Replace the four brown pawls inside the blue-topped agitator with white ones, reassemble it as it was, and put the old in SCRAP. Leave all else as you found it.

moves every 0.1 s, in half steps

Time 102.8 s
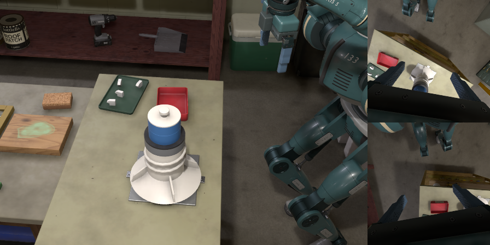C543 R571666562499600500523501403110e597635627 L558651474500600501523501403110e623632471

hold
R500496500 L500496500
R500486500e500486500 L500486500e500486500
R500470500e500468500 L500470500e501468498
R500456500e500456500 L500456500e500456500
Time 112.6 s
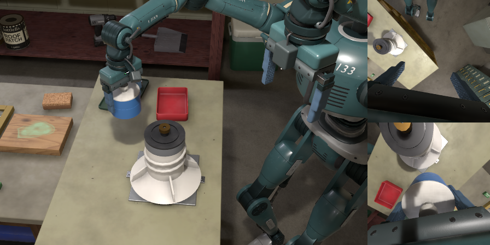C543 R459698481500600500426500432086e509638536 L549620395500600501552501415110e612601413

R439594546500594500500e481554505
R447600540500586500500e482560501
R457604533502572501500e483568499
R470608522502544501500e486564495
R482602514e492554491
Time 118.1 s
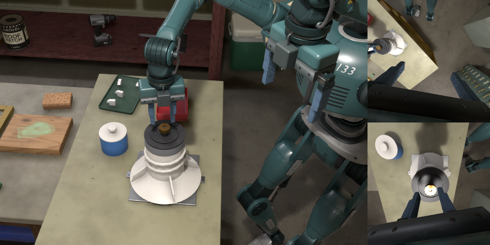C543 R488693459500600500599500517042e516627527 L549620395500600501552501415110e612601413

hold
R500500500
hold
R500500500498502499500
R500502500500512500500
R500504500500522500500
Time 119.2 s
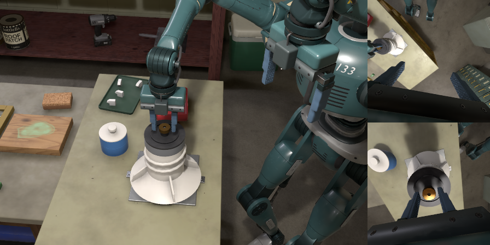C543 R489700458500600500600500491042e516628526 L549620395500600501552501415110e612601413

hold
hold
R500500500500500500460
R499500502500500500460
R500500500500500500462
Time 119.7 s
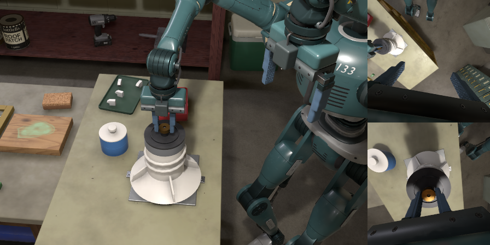C543 R489700458500600500600500491031e515628526 L549620395500600501552501415110e612601413

hold
R499500502500492500500
R499500502500454500500
R499500502500412500500
R499500502499390502500
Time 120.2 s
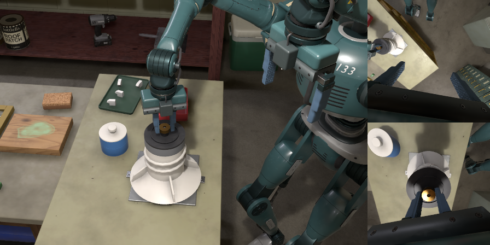C543 R489700458500600500595500532030e514630527 L549620395500600501552501415110e612601413

R499500502499384502500
R499500502499382502500e489516507
R499500502499384502500
R497500500499384502500
R497500500497384500500
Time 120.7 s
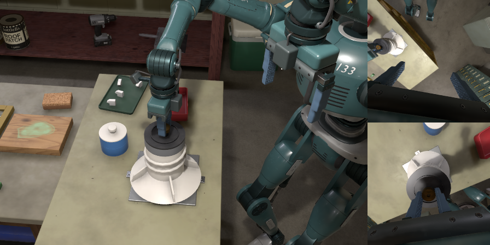C543 R489700458500600501520499598030e511635528 L549620395500600501552501415110e612601413

R497500500497382500500
R497500500497382500500
R497500500497382500500e495512506
R497500500497384500500
R497500500497384500500
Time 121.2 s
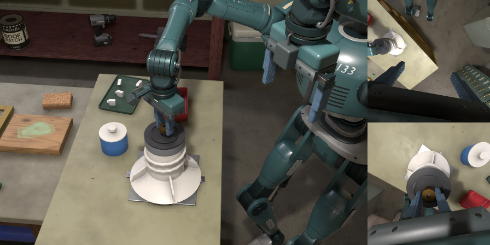C543 R489700458500600501424499565030e509640529 L549620395500600501552501415110e612601413

R497500500497384500500
R497500500496384499500
R497500500497384500500e495512506
R499500502498384499500
R499500502498384499500
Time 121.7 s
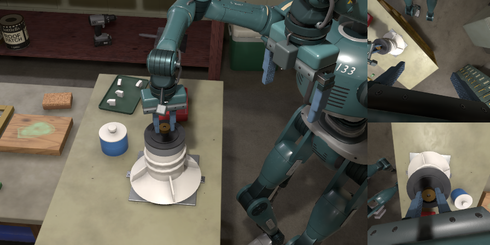C543 R489700458499600500405500468030e508644530 L549620395500600501552501415110e612601413

R499500502498384499500
R499500502498382499500e498508503
R499500502498382499500
R499500502499386502500
R499500502499384502500
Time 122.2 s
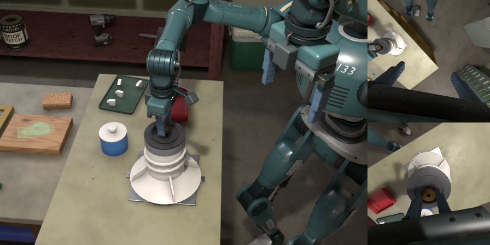C543 R489700458500600500480500402030e507647530 L549620395500600501552501415110e612601413

R499500502497382500500
R499500502497384500500
R500500503497384500500e498506503
R500500503497384500500
R500500503498390499500
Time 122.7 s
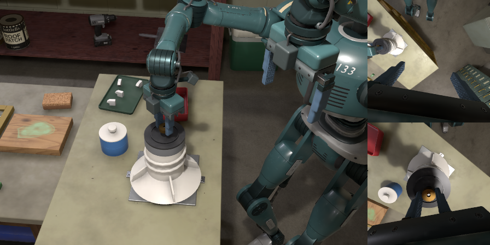C543 R489700458499600500575500434030e506649531 L549620395500600501552501415110e612601413

R500500503500430500500
R500500503500472500500
hold
hold
R500500500500500500500
hold
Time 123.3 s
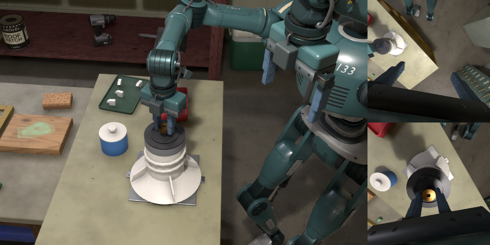C543 R489700458499600500587500451030e506650530 L549620395500600501552501415110e612601413

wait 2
R499500502500500500510
hold
R500500500
hold
R501500498500504500500
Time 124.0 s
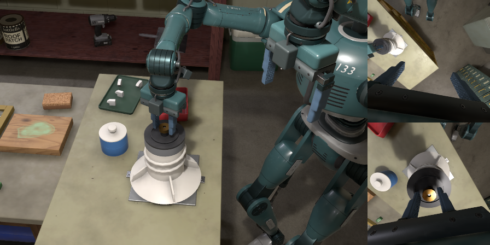C543 R489700458499600500587501451040e506650530 L549620395500600501552501415110e612601413

R502500501500538500500
R500500503501580498500
R500500503501606498500
R500500500500614500500
R500500500500614500500
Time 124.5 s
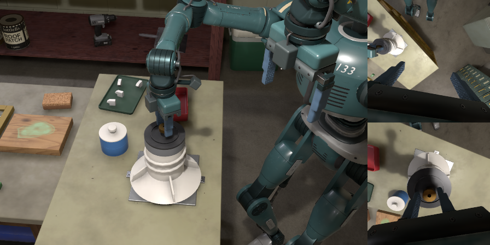C543 R489700458500600500537500407040e506649531 L549620395500600501552501415110e612601413

R500500500501614498500e504484501
R500500500501614498500
R500498500502614501500
R500500500502614501500
R500500500500614500500
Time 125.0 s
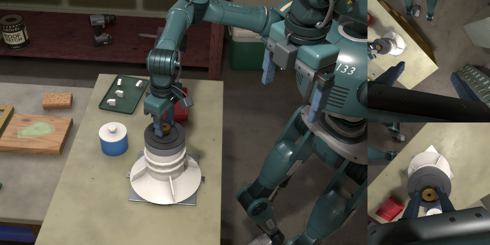C543 R489700458499600500440500420040e507646531 L549620395500600501552501415110e612601413

R500500500500614500500
R500500500501614498500
R500500500501614498500e505484496
R500500500500614500500
R500498500500612500500
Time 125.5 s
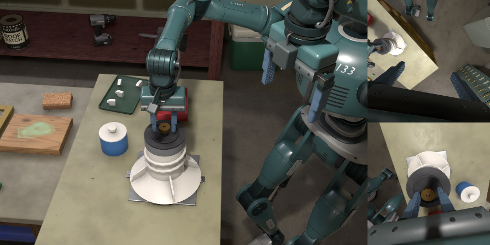C543 R489700458500600500401500510040e508643531 L549620395500600501552501415110e612601413

R500500500501614498500
R498500499501614498500
R500500500502614501500e507482498
R500498500502614501500
R500498500500612500500
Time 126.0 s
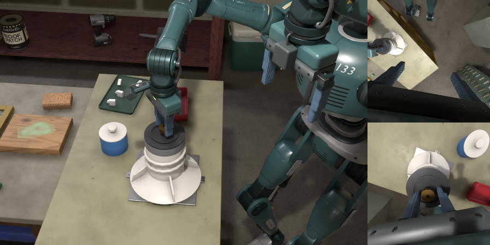C543 R489699458500600500457500590040e509639530 L549620395500600501552501415110e612601413

R500500500501614498500
R500500500501614498500e509480495
R501500498501612498500
R500500500500614500500
R500500500500614500500
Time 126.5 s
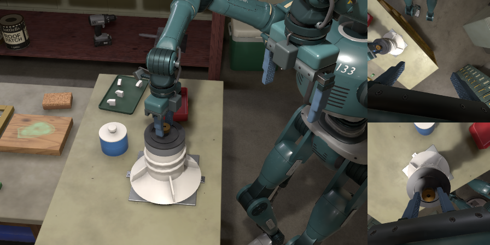C543 R489700458500600500554500584040e511635529 L549620395500600501552501415110e612601413

R500500500503616500500
R501500498501614498500
R498500499500612500500
R500500500500576500500e511482493
R500500500500532500500
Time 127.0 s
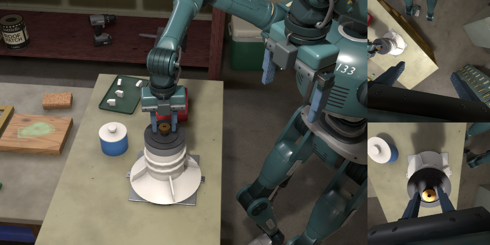C543 R489700458500600500600500506040e514631527 L549620395500600501552501415110e612601413

hold
R500500500500500500460
hold
hold
hold
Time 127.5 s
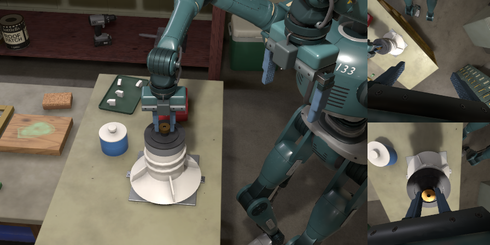C543 R489700458500600500600500503030e514630527 L549620395500600501552501415110e612601413

hold
hold
R499500502500454500500
R499500502500408500500
R499500502500386500500
R499500502500386500500
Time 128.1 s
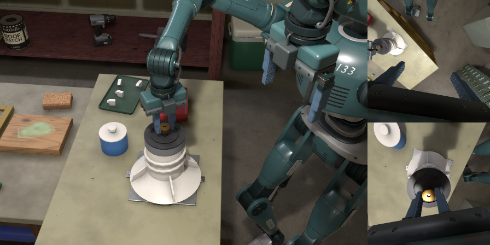C543 R489699458500600500585500552029e512633528 L549620395500600501552501415110e612601413

R499500502500386500500
R499500502499384502500
R499500502499384502500e494512505
R499500502497386500500
R499500502498386499500
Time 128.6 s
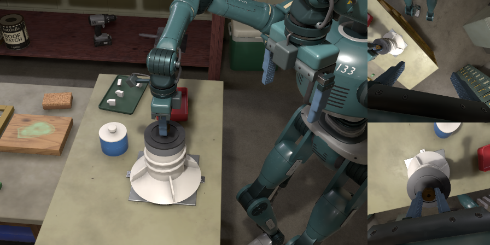C543 R489699458500600500499500600029e510638529 L549620395500600501552501415110e612601413

R499500502498386499500
R499500502497384500500
R500500503497384500500
R500500503497386500500e495510504
R500500503500386500500
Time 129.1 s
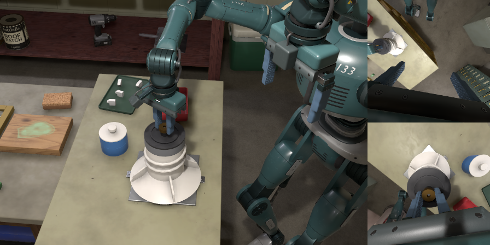C543 R489699458500600500414500551029e508642530 L549620395500600501552501415110e612601413

R500500503500386500500
R499500504500384500500
R499500504500384500500
R499500504500384500500e498508503
R499502502498386499500
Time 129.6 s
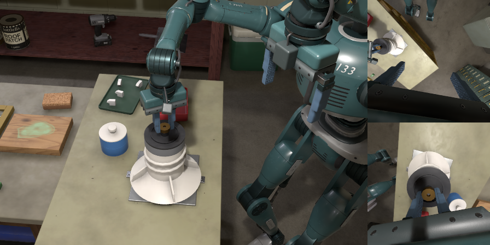C543 R489699458500600500412500452028e507645531 L549620395500600501552501415110e612601413

R500502500498386499500
R502502501497386500500
R502502501497386500500
R502502501498384499500e499506502
R500502503498386499500
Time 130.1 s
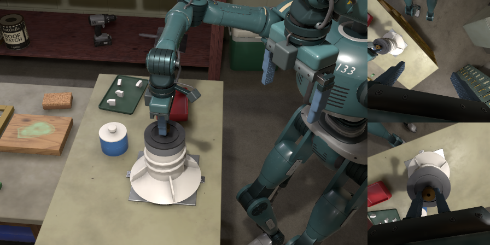C543 R489699458500600500495500400028e507648530 L549620395500600501552501415110e612601413

R500502503497384500500
R502502504497386500500
R502502504498386499500
R502502504498392499500
R501502506498432499500
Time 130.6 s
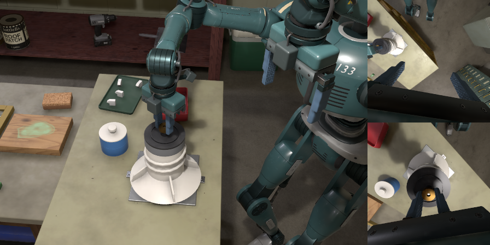C543 R489699458499600500582500443028e506651530 L549620395500600501552501415110e612601413

R501502506500472500500
hold
R501502506501500498500
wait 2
R499500502500500500500
hold
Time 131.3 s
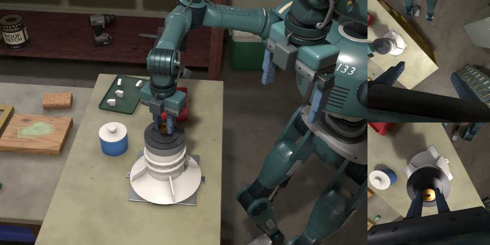C543 R489699458499600499589500455028e506651531 L549620395500600501552501415110e612601413

hold
hold
R500500500500500500500
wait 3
R500500500500500500511
hold
hold
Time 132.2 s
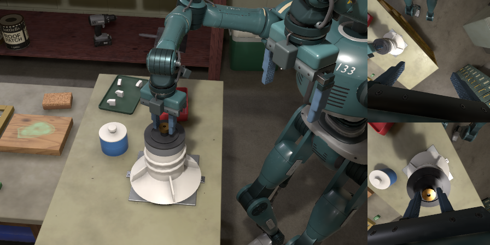C543 R489699458499600500589500455039e506651530 L549620395500600501552501415110e612601413

R500500500
hold
R500500503501532498500
R500502503501576498500
R500502503501604498500
R500500503501614498500
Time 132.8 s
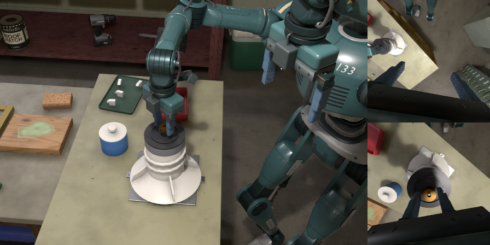C543 R489699458500600500561500421039e506651531 L549620395500600501552501415110e612601413

R500498500502616501500
R500498500502616501500
R501500498501614498500e504484501
R500502500501614498500
R500500500500616500500
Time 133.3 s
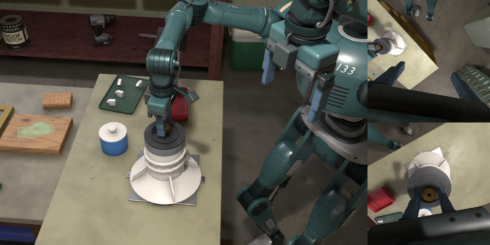C543 R489699458500600500463500407039e507648531 L549620395500600501552501415110e612601413

R500500500500614500500
R500500500501616498500
R500500500503616500500
R500498500502614501500
R500500500500614500500e504484501
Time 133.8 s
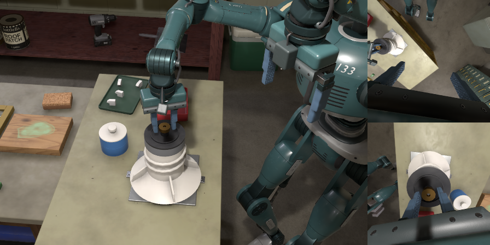C543 R489699458500600500401500484039e507646531 L549620395500600501552501415110e612601413

R500500500500614500500
R500500500501614498500
R500500500501614498500
R500500500501614498500
R500498500502616501500
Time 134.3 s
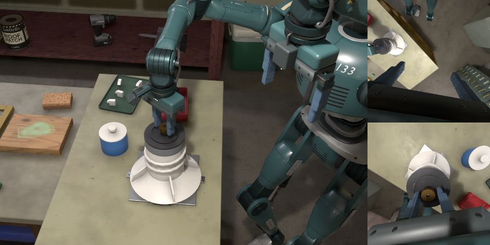C543 R489699458500600500436500576039e508643530 L549620395500600501552501415110e612601413

R500500500502614501500e508478496
R500500500500614500500
R500500500501614498500
R500500500501614498500
R498500499501614498500
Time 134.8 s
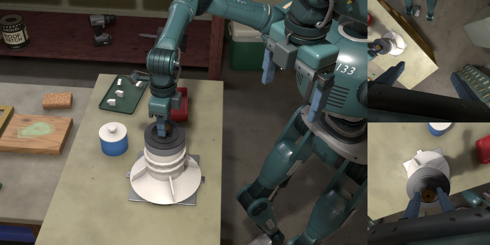C543 R489699458500600500532500595039e510638530 L549620395500600501552501415110e612601413

R500500500500616500500
R500500500502616501500
R500498500503614500500
R500498497501616498500
R501500498500586500500
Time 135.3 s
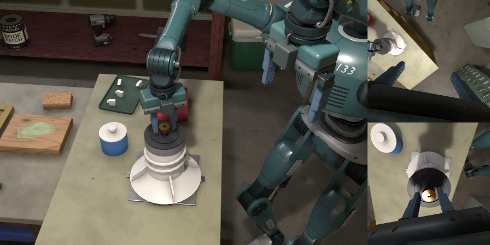C543 R489699458500600500598500521039e512634528 L549620395500600501552501415110e612601413

R502500501500542500500
hold
R497500500500502500461
R497500500500500500500
hold
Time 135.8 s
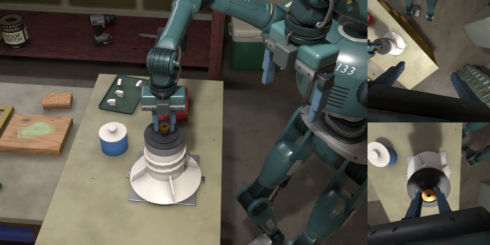C543 R489699458500600500600500502030e512634528 L549620395500600501552501415110e612601413

hold
hold
hold
R499500502500454500500e499502502
R499500502499408502500
R499500502499386502500
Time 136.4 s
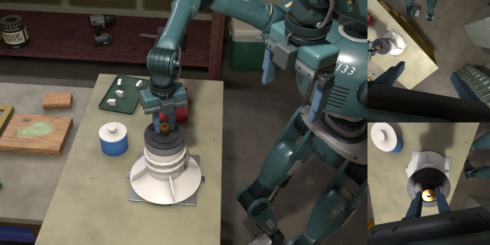C543 R489699458500600500590500543030e512634529 L549620395500600501552501415110e612601413

R499500502499386502500
R499500502499386502500
R499500502499384502500
R499500502499384502500
R499500502499384502500e495510504
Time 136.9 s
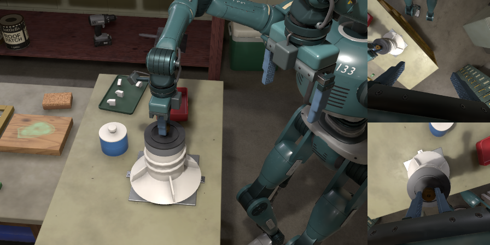C543 R489699458500600500509500600030e509640530 L549620395500600501552501415110e612601413

R499500502497384500500
R499502502497384500500
R500500503497384500500
R500500503497386500500
R500500503498386499500
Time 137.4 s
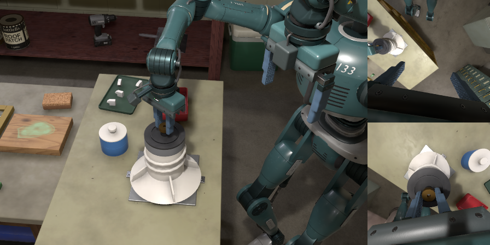C543 R489699458500600500419500558030e508643530 L549620395500600501552501415110e612601413

R500502503498384499500e498510503
R500502503498386499500
R499502504498384499500
R499502504500384500500
R499502504500384500500
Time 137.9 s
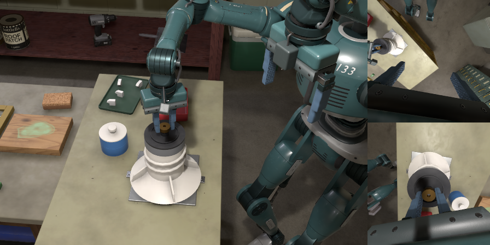C543 R489699458500600500409500460030e507646530 L549620395500600501552501415110e612601413

R499502504500386500500
R499502504500384500500e499504502
R498502503500384500500
R498502503499386502500
R498502503497386500500
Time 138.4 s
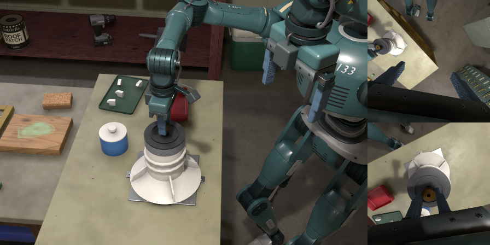C543 R489699458500600500488500401030e506649530 L549620395500600501552501415110e612601413

R498502503497384500500
R498502503499384502500
R498500503499384502500
R498500503499386502500e499502502
R499502502500394500500
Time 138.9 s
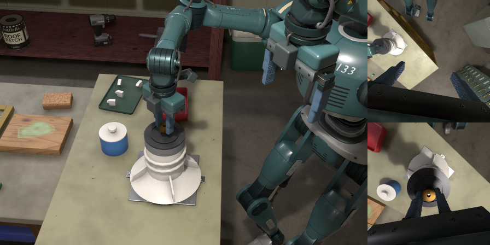C543 R489699458500600500579500438030e506651530 L549620395500600501552501415110e612601413

R499502502500432500500
R499502502500472500500
hold
hold
R499502502500500500510
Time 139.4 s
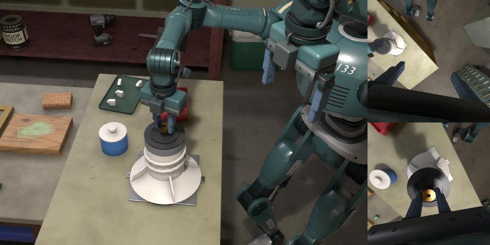C543 R489699458500600500590501457031e506652530 L549620395500600501552501415110e612601413

hold
hold
hold
R502498501498508499500
R500498500500546500500
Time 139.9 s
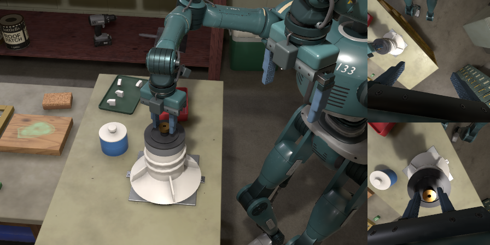C543 R489699458500600500588500452040e506652531 L549620395500600501552501415110e612601413

R500500500500588500500
R501500498501610498500
R500500500501614498500
R500500500503616500500e504486501
R500500500502616501500
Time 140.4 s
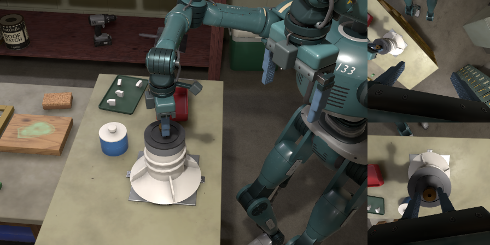C543 R489699458500600500508500400040e506650531 L549620395500600501552501415110e612601413

R500498500500614500500
R500500500500614500500
R500500500501614498500
R500500500501614498500
R500500500501614498500e504484498
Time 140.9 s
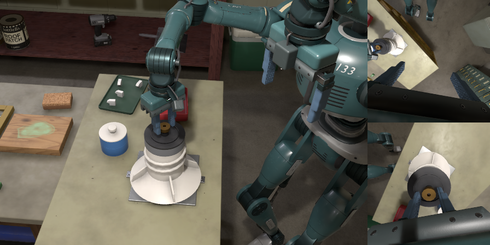C543 R489699458500600500419500442040e507648531 L549620395500600501552501415110e612601413

R500500500502616501500
R500500500502616501500
R501500498500616500500
R500500500501616498500
R500500500501616498500
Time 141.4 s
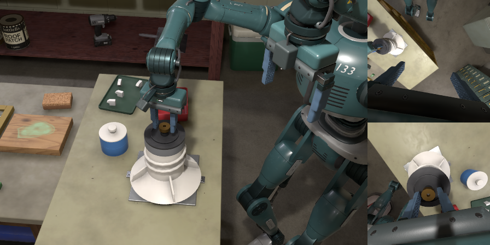C543 R489699458500600500409500541040e508645531 L549620395500600501552501415110e612601413

R498500499500614500500
R500500500502616501500e507480498
R500500500503614500500
R500498500501614498500
R500500500500614500500
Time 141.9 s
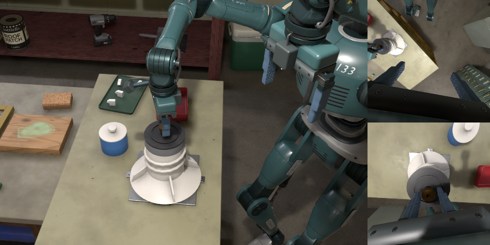C543 R489699458500600500488500599040e509641530 L549620395500600501552501415110e612601413

R500500500500616500500
R500500500501616498500
R500500500501616498500e509478495
R500500500503614500500
R500500500502614501500
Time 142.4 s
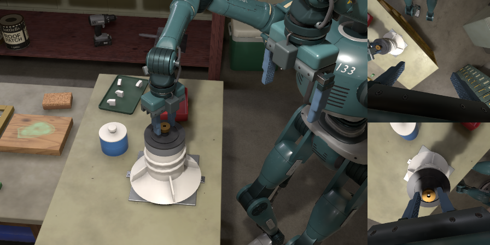C543 R489699458500600500579500561040e511636529 L549620395500600501552501415110e612601413

R500498500500616500500
R500500500500608500500
R500500500500570500500
R501500498500528500500
hold
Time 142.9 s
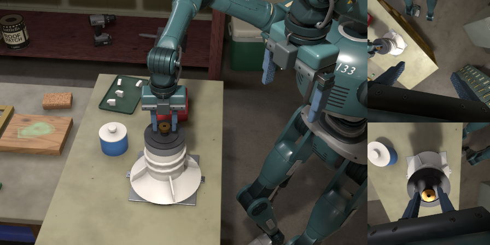C543 R489699458500600500600500503040e512633528 L549620395500600501552501415110e612601413

R500500500500500500460
hold
hold
hold
hold
hold
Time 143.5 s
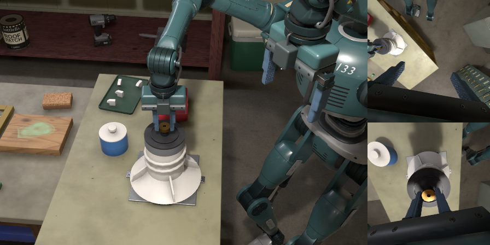C543 R489699458500600500600500503030e512633528 L549620395500600501552501415110e612601413

R499500502500454500500
R499500502500408500500
R499500502500386500500
R499500502500386500500
R499500502500384500500
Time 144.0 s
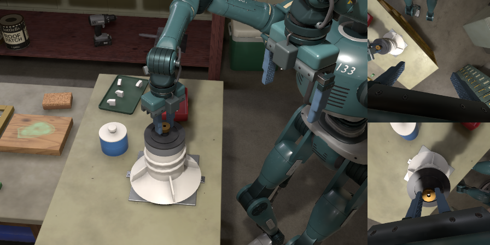C543 R489699458500600500565500576030e510637529 L549620395500600501552501415110e612601413

R499500502499384502500e495512504
R499500502497386500500
R499500502498386499500
R499500502498384499500
R499500502497384500500
